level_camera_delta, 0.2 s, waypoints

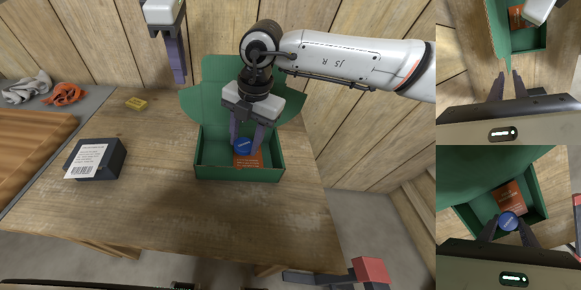R 73 375 320, 0 100 0, 80 0 -60, 55. L -93 227 427, 1 99 12, -5 12 -99, 24. Base. Camera 480, 0 76 65, 100 0 0

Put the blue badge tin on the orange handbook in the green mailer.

R501532500500500500499 L500500500 B500500500
